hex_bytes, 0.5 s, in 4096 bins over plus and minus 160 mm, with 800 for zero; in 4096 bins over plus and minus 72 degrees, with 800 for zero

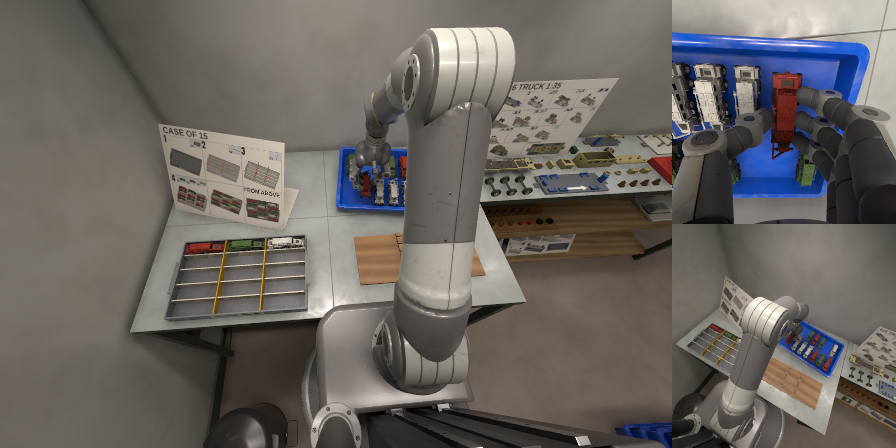R 111 676 618, -3 100 0, -100 -3 6, 21, tips 0 -23 175, 30 21 178, 0 21 178, -30 21 178. Base. Head -5 57. Camera 771, 0 84 54, 100 0 0

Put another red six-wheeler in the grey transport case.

B81B4C6DE7DC7EB9C1F5B800800800800800800800800800800800800800800800800800
